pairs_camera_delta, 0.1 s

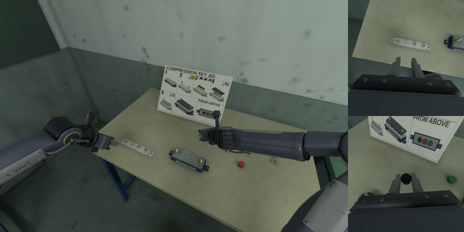R 153 78 747, -15 0 99, 98 -12 15, 27. L -261 109 623, 19 30 94, 94 23 -26, 28. Base. Camera 645, 0 -76 -65

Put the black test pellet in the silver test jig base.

R: position x=-45 y=+23 z=-27 rotation rx=+0.0 ry=-1.5 rz=-1.4 grip=-3 | L: position x=+0 y=+0 z=+0
